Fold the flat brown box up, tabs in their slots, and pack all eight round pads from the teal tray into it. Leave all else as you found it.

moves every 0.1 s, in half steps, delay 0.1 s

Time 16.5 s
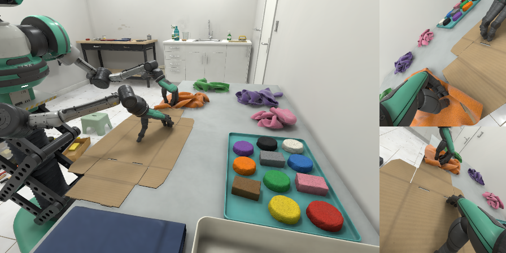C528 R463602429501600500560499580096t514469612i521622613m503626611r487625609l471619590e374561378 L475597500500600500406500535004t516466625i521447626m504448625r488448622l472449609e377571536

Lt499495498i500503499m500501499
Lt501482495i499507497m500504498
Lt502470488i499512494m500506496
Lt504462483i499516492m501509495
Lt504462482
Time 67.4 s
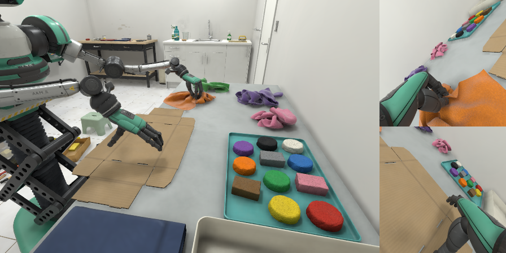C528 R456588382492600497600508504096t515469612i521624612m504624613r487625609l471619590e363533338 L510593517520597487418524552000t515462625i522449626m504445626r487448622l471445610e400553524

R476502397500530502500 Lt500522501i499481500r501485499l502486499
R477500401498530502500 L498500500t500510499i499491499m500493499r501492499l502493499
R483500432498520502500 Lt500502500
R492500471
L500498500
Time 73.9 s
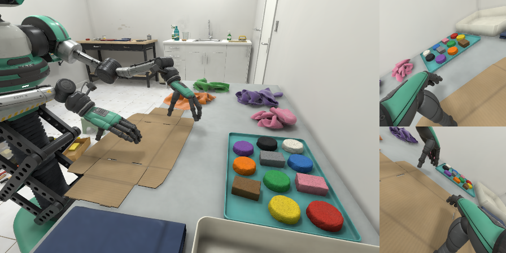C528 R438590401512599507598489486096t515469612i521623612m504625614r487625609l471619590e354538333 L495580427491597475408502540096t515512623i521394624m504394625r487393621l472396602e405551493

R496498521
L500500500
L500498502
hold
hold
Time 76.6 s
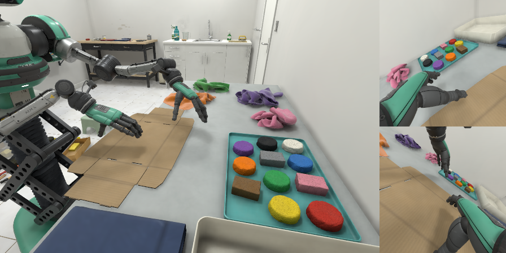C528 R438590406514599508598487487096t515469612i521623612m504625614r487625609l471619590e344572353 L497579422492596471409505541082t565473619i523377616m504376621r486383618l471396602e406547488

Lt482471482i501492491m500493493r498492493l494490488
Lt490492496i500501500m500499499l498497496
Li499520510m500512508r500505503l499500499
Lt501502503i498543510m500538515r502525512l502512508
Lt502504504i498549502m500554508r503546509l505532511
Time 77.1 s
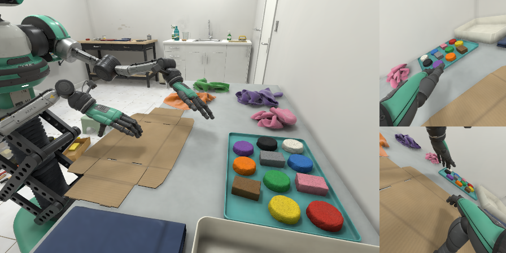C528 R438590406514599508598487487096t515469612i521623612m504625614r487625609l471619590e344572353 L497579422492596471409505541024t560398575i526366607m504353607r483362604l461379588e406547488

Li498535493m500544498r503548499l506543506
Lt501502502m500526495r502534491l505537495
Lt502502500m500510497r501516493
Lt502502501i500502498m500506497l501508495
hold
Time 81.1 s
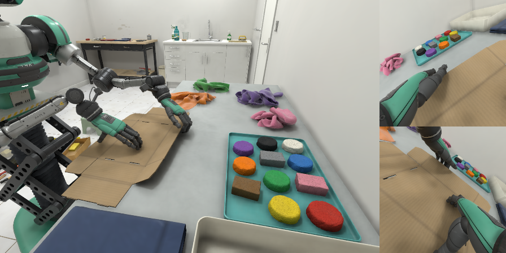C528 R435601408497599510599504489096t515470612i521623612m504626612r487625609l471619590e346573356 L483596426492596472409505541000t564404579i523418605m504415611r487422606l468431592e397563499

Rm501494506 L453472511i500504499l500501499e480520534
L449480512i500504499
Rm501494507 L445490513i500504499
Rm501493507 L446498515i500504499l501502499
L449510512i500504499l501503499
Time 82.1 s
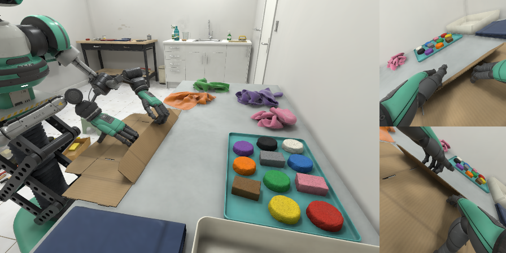C528 R435601408499599510599502489096t515470613i521623612m504626613r487625609l471619590e345573356 L461591431494596471409506541000t564404579i523422604m504415611r486419606l469432591e386573514

Rm500491505 L496516501m500501500r500505499
L496516501r501506499
L494518501m501502500r501507499
Rm500491506 L494518503l500501500
Lr500508499
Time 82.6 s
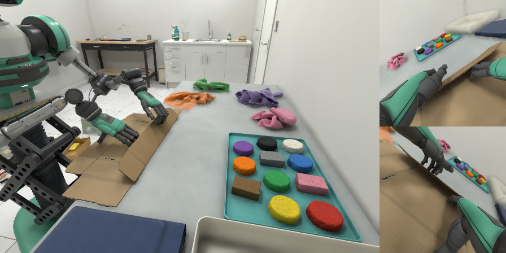C528 R435601408499599510599502489096t515470613i521623612m504625613r487625609l471619590e345573356 L460591432494596471409507541000t564404579i523419605m505415611r487418606l469432590e385573515

L498516500r500508499l500500501
L500514500r500509499
Rm500491506 L502512500m500502501
L502512500r500510498
L504510499l500499500
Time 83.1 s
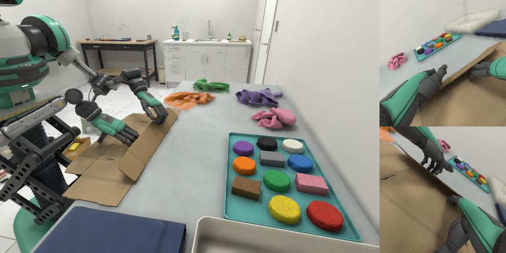C528 R435601408499599510599502489096t515470613i521623612m504625613r487625609l471619590e345573356 L460591432494596471409507541000t564404579i523419605m505416611r487420606l469432591e385573515

L520500496
L542488494
L563486490m500499500
Rm499490506 L579492485r500502500
L579492485r500500501
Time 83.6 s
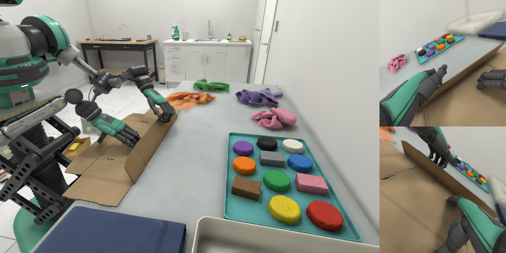C528 R435601408499599510599502489096t515470613i521623612m504625613r487625609l471619590e345573356 L467588430493596471409506541000t564404579i523419605m505417612r487427604l469432591e390570510

L571482488r500499501
L553456498r500495501
L534426506r500494501
L518434509
L509470504
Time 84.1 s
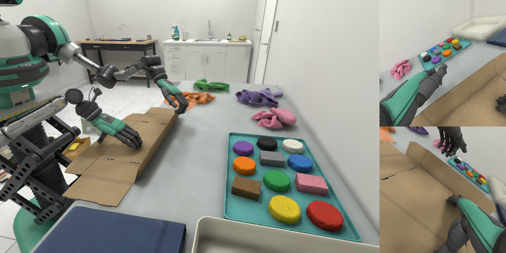C528 R435600408499599510599503489096t515470613i521623612m504625613r487625609l471619590e345573356 L481576429493596471409505541000t564404579i523419605m505416612r487423606l469432591e400560502

Rm500490507
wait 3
L506504499
L510508498
hold
hold
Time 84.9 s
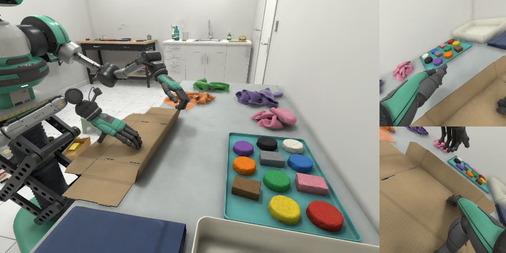C528 R435600408499599510599502489096t515470613i521623612m504625613r487625609l471619590e345573356 L482574429493596471409505541000t564404579i523419605m505416612r487422606l469432591e401558502

Rm500489506
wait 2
Lt504503502i500498502m500499500
Lt517523512i499487506m500493501r500497501l500499501
Lt515558528i499469507m499483501r500488503l500491506
Lt489589535i498460501m499464499r500467505l501470508
Rm500490505 Lt448601519i498467495m499463496r501462502l501455499
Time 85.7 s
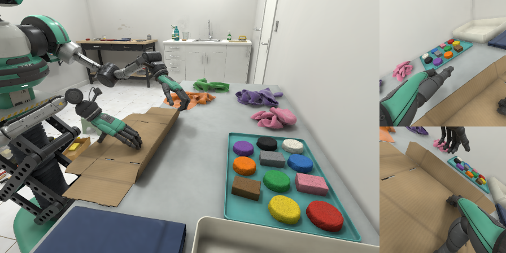C528 R435600408499599510599502489096t515470613i521623612m504624613r487625609l471619590e345573356 L482574429493596471409505541000t575417587i523411610m505412612r487420607l469431592e401558502

Lt438578500i499482495m500476496r501469498l501459489
Lt458541491i500493497m500488496r501482494l501476486
Rm499490506 Lt480516491r500488494
Lt493505495l500496495
Lt496503496
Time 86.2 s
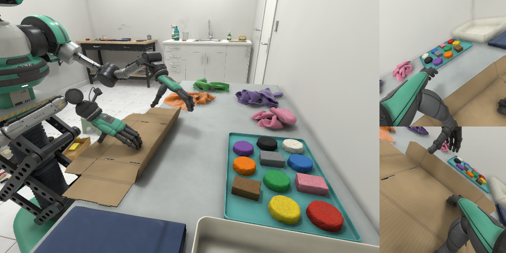C528 R435601408498599510599503489096t515470613i521623612m504624613r487625609l471619590e345573356 L482574429493596471409505541096t519534611i521371607m504371609r488373606l470378587e401558502

R496530499t500502501i500499501m500492505r500498502l501497503 Lt498497501i500502502m500502502r500501502l501503503
R492510500503498514500t500507505i500493506m500491507r500493506l501492507 L493504497502512498500t499491507i500507507m500508507r500508507l502505506
R485486499502498510500t500512507i500489508m500488509r500488508l501488509 L483504497505526495500t500488509i500511510m500512510r500512510l502505505
R469472496500496498500i500487508m500486509r500488508l500489509 L475502499509534492500t500492506i500505504m500504503r500506505l501500500
R450468493497494482500i500486507m500485508r500488507l500490507e452492461 L469498498509536492500t500494503i500504501m500502500r500504503l500501501
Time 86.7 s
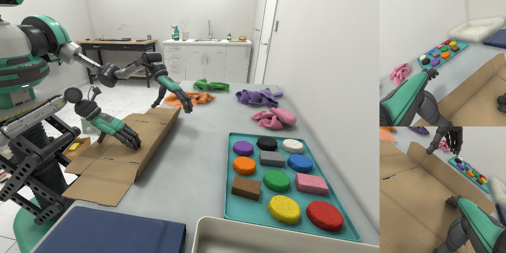C528 R434599408497599510599504490096t515476617i521618617m504622617r487618615l472611597e345573356 L481575429492596474413506548096t515528614i521377613m504377615r488377611l472383592e401559503

R438470494495490473500t500503502i500488506m500487505r500489504l500490506 L467498498507536493500t500504497i500504502m500503502r500503502l500502502
R436474494496490468500t500503502i500490504m500488503r500488502 L467498498507534495500t500502498l500503503
R444482495495490466500t500506503i500491501m500489501r500488500l501494503 L469500498507534495500t500501499i500502502
R450490495495490466500t500509503m500495500r500495500l500498501 L471500497507534493500t500499501i500501501
R456498494495488466500t500512503i500497500m500495500r500496500 L471502499509534492500t500499501
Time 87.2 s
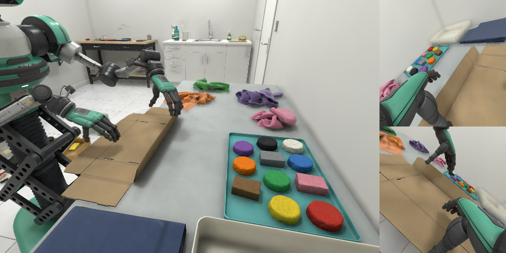C528 R422592406518598507598483497096t515484621i521600626m504602625r487601622l472598605e327570345 L474575429492598483430507571096t515527614i521383617m504382618r488382615l472385594e401558506

R462506493497488466500t500510502i500498500m500496500l500499501 L471500499509534494500t500497502i500501501m500502501
R468514492499488465500t500507501m500497500 L471500499507536495500t500488505i500507503m500504501
R472518493499488465500t500506501i500497500 L471500497507536493500t500498501i499500500m499500500
R476520494499490465500t500501500i500499500 L469500498507534493500t500502499i500498499
R482522493499490465500t500502500i500498500m500499500e434496515 L469500500507534495500
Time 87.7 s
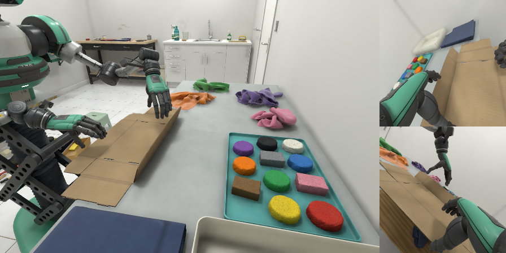C528 R412593404549587508586450508081t515498625i521594625m504595625r488595621l472594607e307563338 L465575429495600493460504591096t515518619i521387619m504385619r488382615l472385595e401558507

R493522493503492465500t500509501i500495501m500496500e434514535 L474512501507530495500m500499500
R500522492504492467500t500499500i500501500m500499500 L477526498507526495500t500501500
R499520494502494479500t500498499m500501500 L484556499504516497500
R499510496500498492500 L492578500502508500500
L498590500
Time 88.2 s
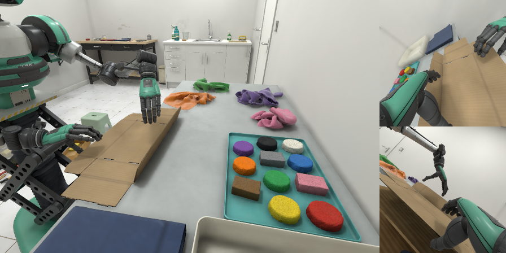C528 R411597403570570514569429513075t515502625i521592626m504592625r488595621l473594607e290567347 L459579429500600499483501599096t515523617i521383617m504382619r488382615l472385595e400559508

L500586498
R500500500 L500572500
L498552500
L498528500500500498500
hold
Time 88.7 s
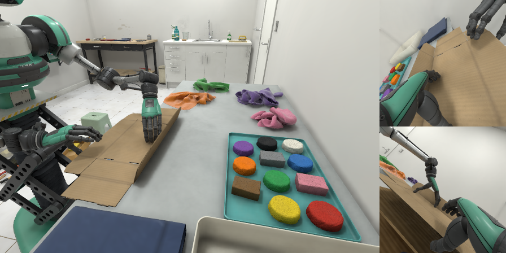C528 R411598403571569514568428513080t515499624i521594626m504594625r488595621l473594607e290567348 L459599429500600499484501599096t515523617i521383617m504382618r488382615l472385595e396564507

hold
L500522502m501501502
Lt501500500m501501502
hold
R504500499 Lt501499500m501501502
R506502499
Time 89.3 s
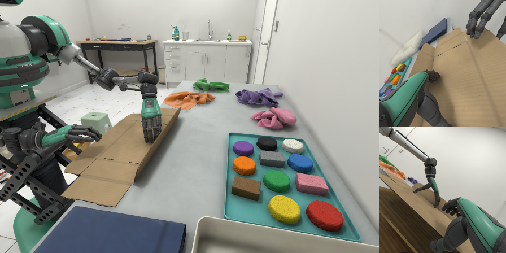C528 R410598403571569514568428513080t515499624i521594626m504594625r488595621l473594607e289567349 L459599428501600498484503599096t515524617i521383617m504382618r488382615l472385595e396565508

hold
R504500499
Lm500502503
hold
R510500498
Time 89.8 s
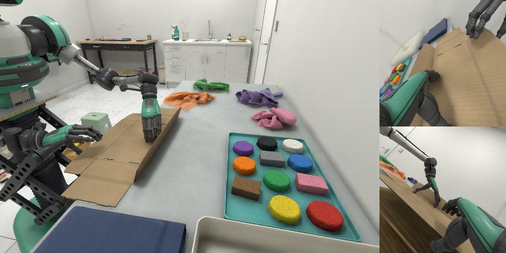C528 R411597403571569514568428513080t515499624i521594626m504594625r488595621l473594607e290568348 L459599429501600498484503599096t515523616i521383617m504382618r488382615l472385595e396565508

R523494493
R531482490500502500500
R527464491 Lt501499501
R523450493500504502500 Lm500503502
R529444490499510504500
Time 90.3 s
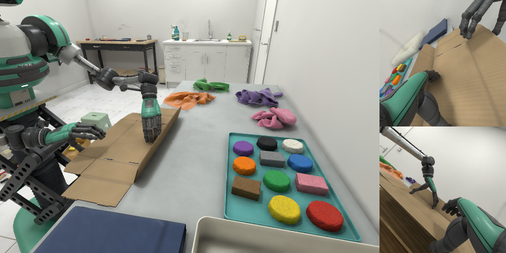C528 R415594402571569513568428512083t516496624i521594626m504594625r488595621l473594607e295567345 L459599429502600497484503599096t515523617i521383617m504382619r488382615l472385595e396565508

R539446490500516508500t500505501 Lt501499501
R547450489499518515500t500506501 Lm503503502
R553458488498520519500t500507501
R560466486498522521500t500508502 Lm504503502
R564478483500522520500t500509502
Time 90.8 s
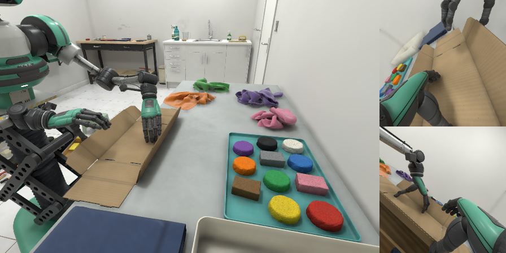C528 R424582398565576503576435503085t515495623i521594626m504594625r488595621l473594607e310566340 L459599428502600497484503599096t515524617i521383617m502382619r488382615l472385595e396565507

R566488483502520520500t501512502e582522525 Lm504504502
R568500481501520518500t501514502e579518528 Lt501499500m505504502
R566510481501518518500t501515502
R558516485501514516500t501514501
R547518489502508512500t501514501 Lm505505503
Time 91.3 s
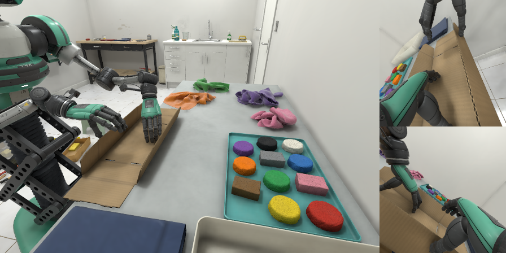C528 R438580394550587494586450488083t515496624i521594626m504594625r488595621l473594607e330571346 L459599428502600498484503599096t515523617i521383617m503381618r488382615l472385595e396565508

R535516491502502508500 Lm505505503
R523512493501500506500t501511501
R515508495 Lm505506503
R511508496500502502500
R510508498t500507501 Lt500500501
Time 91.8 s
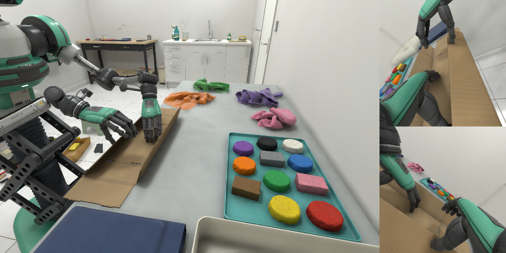C528 R445583392542590493589457485077t515502625i521594626m504594625r488595621l473594607e337571349 L459599428502600498484503599096t515523617i521383617m505381618r488382615l472385595e396565508

R512510498 Lm503507503
R512510498500500500500t500506500 Lm502507503
Rt500506500 Lt501499500
R507508497t500505500 Lm501507503
R506506497 Lt502499500m500507503
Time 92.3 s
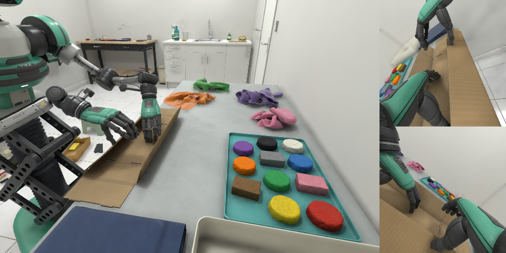C528 R446584392541591494590459485078t515501624i521594626m504594625r488595621l473594607e338572349 L459599428501600498484503599096t514524617i521383617m506382619r488382615l472385595e396565507

R504504497499500496500 Lt502499500
R502502498t500505501 Lm499508503
R496500499502500498500t500502501i500502500m500502500r500502500l500503499
R485496499504502501500t500501501
R470494494507502507500
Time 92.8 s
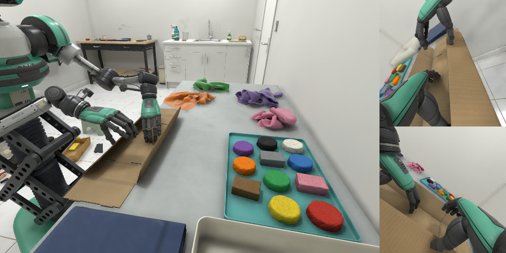C528 R445583392542591494589458485078t515502625i521595626m504595625r488595622l472595607e337572349 L459599428501600497485503599096t515523617i521383617m506381618r488382615l472385595e396565507

R448500484515504513500t500498500 Lm498509503
R433510472520506519500t500498500
R428524463520508521500t499498500e437474457
R443528466515506515500t499498499 Lt502499501m498509503
R470518481508502509500t499498499
